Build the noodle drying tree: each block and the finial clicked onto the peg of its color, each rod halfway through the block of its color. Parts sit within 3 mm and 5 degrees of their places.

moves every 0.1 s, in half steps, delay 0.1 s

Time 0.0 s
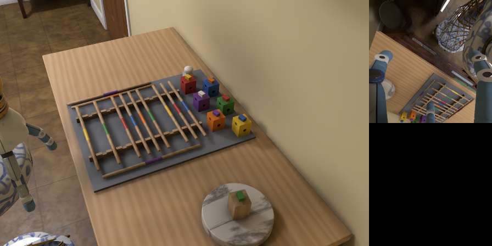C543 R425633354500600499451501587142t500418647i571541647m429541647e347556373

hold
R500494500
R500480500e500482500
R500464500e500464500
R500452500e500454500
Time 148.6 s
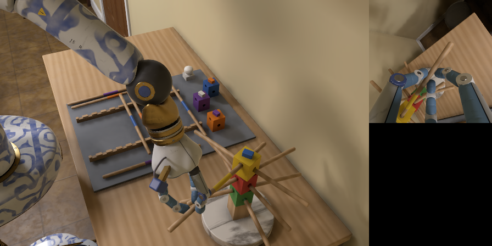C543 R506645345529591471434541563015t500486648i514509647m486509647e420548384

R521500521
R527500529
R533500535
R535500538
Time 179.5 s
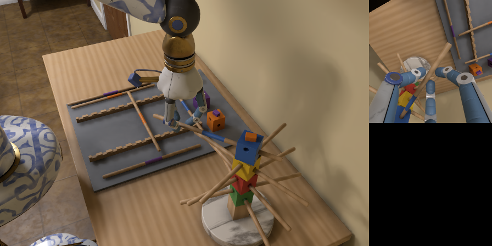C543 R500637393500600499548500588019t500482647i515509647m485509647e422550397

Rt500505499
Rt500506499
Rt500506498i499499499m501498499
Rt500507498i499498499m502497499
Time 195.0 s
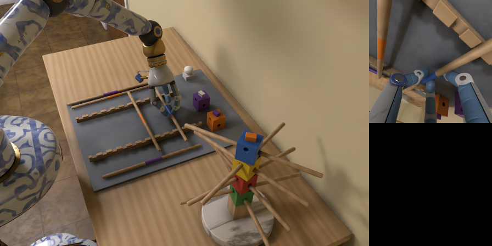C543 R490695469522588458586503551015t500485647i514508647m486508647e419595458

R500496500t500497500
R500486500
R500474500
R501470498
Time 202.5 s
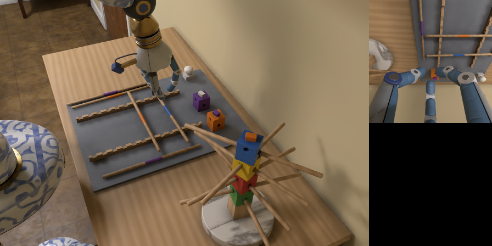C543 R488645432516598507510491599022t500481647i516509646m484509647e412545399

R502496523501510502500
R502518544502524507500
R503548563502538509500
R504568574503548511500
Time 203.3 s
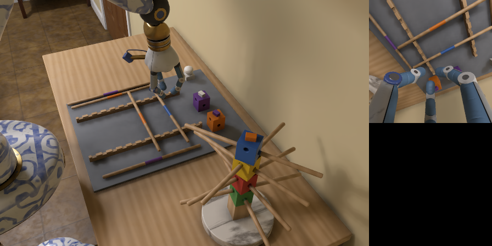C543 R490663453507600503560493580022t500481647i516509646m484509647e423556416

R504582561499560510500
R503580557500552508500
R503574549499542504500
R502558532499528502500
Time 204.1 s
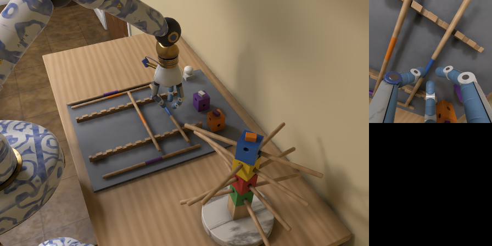C543 R490687469500600500592500540022t500481647i516509646m484509647e433577435

hold
hold
R499516498500496500500
R497532497502492501500
R497536497
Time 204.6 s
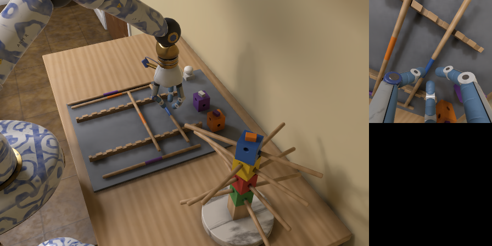C543 R490688469500600500591500541022t500481647i516509646m484509647e433577435

R499528498
R499516498
hold
R500500500
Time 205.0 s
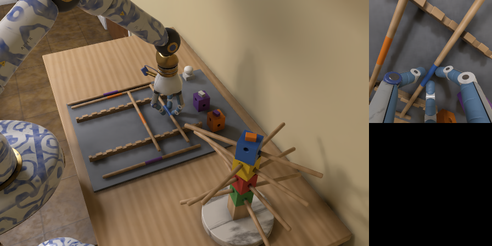C543 R490694468499600501590500544022t500481647i516509646m484509647e435580436

hold
hold
Rt500503501i497499500m503498500
hold
Rt500503501
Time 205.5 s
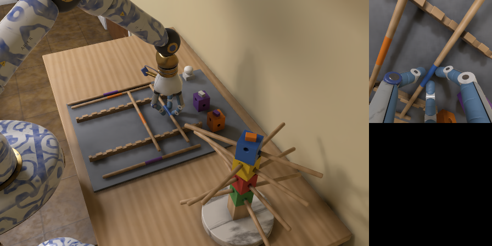C543 R490694468499600501590500544021t500481647i516509646m484509647e435580436

Rt500505499
Rt500506499
Rt500507498m502499499
Rt500507497i499498500m502498499
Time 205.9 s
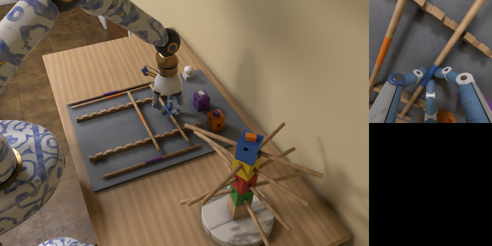C543 R490694468499600501590500544015t500485648i514509646m486509647e435580436

Rt500509496i499496500m502497499
Ri499495500m502495498
Rt500509496i499494500m502494498
Ri499494499m503493497
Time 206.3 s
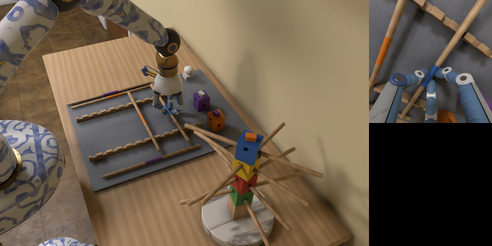C543 R490694468499600501590500544014t500488647i514509647m487509647e435580436

hold
R500498500t500501500i500499500m500498500
R500484500m500499500
R500470500
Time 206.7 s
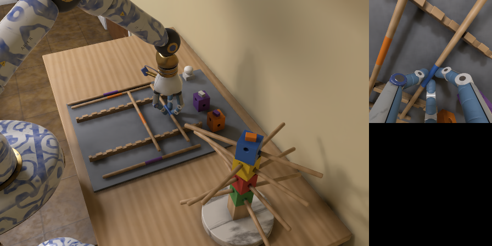C543 R490694468499600501590500544014t500487647i514509648m487509647e435580436

R501458498t500502499m500499500
R499452496
R501440490e478468488
R501426482
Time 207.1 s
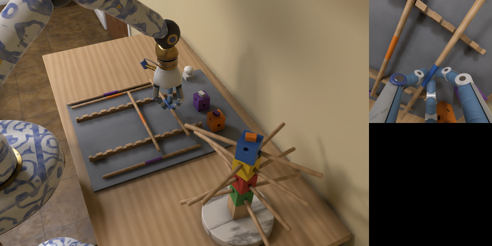C543 R490686468500600501590500544015t500486648i514509648m486510647e433576434

R503408466
R505396445
R505396429500496500500
R508400419498490499500
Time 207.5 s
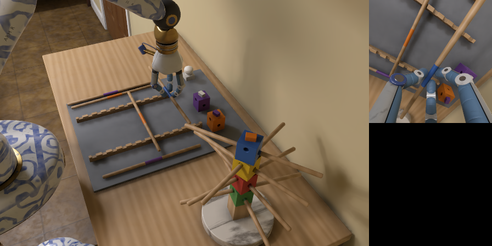C543 R491668461500600501590499544015t500486648i514509648m486510647e428565427

R509408409497478497500
R508416403495466495500
R509424394493456494500
R510430391491448493500
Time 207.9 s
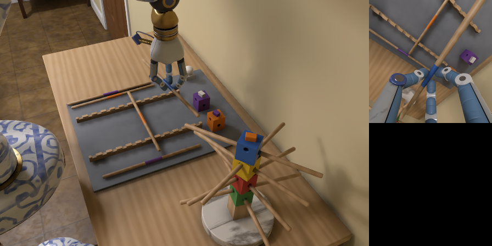C543 R492648443503600501583498556015t500486648i514509648m486510647e421554413

R511438387490442491500
R509444384488438490500
R511452385486438492500
R513458385483436493500
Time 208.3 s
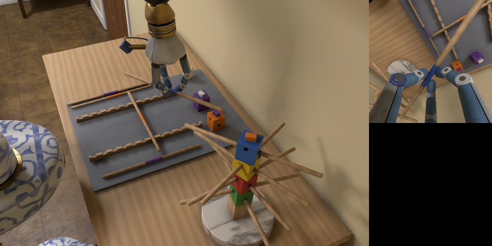C543 R494635420509600497554498584015t500486648i514509648m486510647e414546400

R513466387483436493500
R511472387483436493500
R510476389481438495500
R512480389480438497500
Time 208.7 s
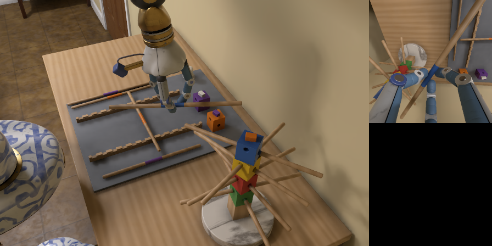C543 R496628396517598492511506599015t500486648i514509648m486510647e408543391

R513486387478438496500
R514492383478438496500
R515496380476438496500
R517502378476440497500
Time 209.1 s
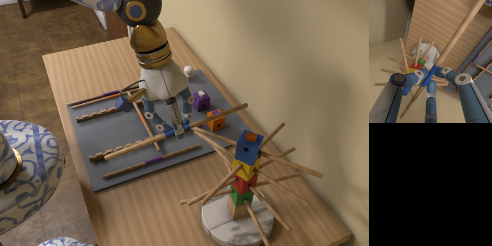C543 R499624372524596487468520592015t500486648i514509648m486510647e406542386

R518508376475442499500
R520516377475446499500
R522520390480456499500
R522524404484464500500
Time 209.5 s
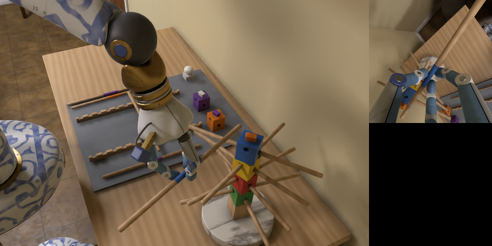C543 R503626346531594483434534567015t500486648i514509648m486510647e410543381

R525526424485472500500e532514461
R530528446488478499500e525514449
R528524473492486498500e516512457
R526512505494492498500e511506482
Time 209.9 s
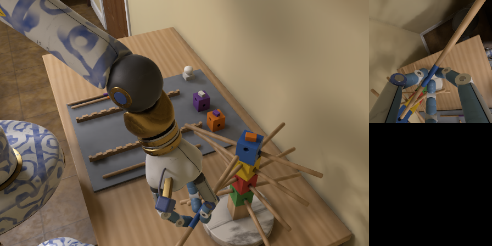C543 R508631329534592481421539547015t500486648i514509648m486510647e417546373

R517504519
R508500515
R501500504501498498500
hold
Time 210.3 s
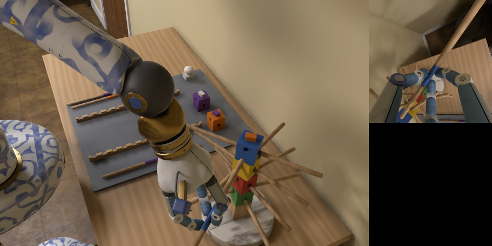C543 R512633330535591479420541543015t500486648i514509648m486510647e419547371

R500498500
hold
R503498505
R505496518500502500500
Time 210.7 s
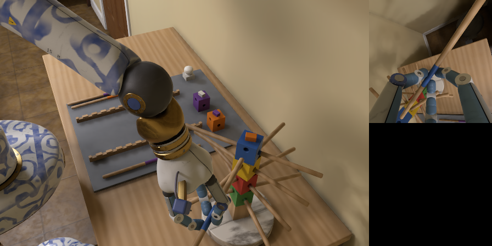C543 R512633330536591480420541543015t500486648i514509648m486510647e418547371

R509494527
R510496525
R509500519
R506504514
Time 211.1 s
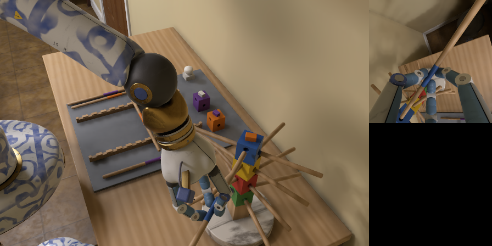C543 R513632335536591480420541543015t500486648i514509648m486510647e418547373

R505504512
R506502510
R506500508
hold
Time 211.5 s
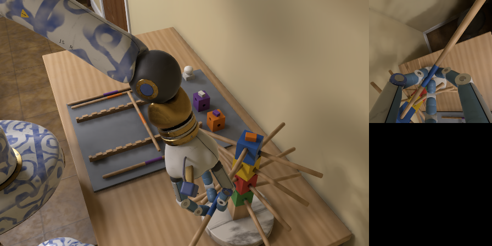C543 R515633337536591480420541543015t500486648i514509648m486510647e419547374

hold
hold
R502500507
R506498514
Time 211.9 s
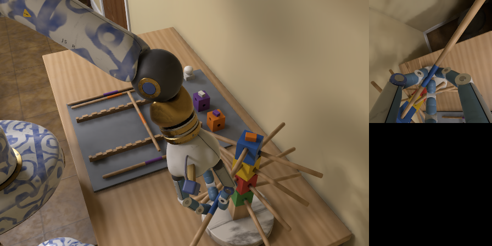C543 R515633338536591480420541543015t500486648i514509648m486510647e420547374

R511498520499500502500
R514496525498500501500
R519498536498500501500
R521498543
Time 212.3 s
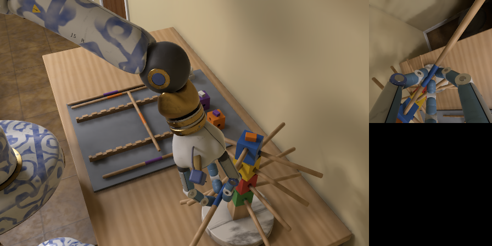C543 R517632342535591479420541543015t500486648i514509648m486510647e421548375

R526500549
R526500549
R525500546
R519500536
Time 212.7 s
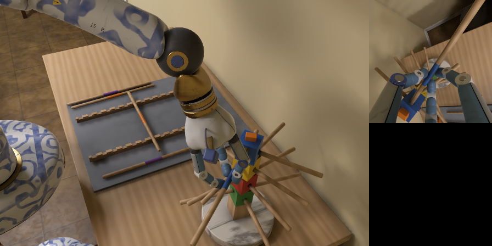C543 R522632351535591479420541543015t500486648i514509648m487510647e424549378

R511500522
hold
hold
hold
Rt500501500i500499500m500499500
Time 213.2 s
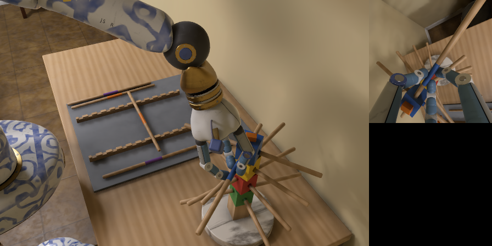C543 R525633356535591479420541543015t500486648i514510648m486510647e426550379

R499500502t500501500i500500501m501500500
R498500501t500499500i501501500m499501500
R497500497t500498500i502501500m498501500
R487502478t500497500m497501500
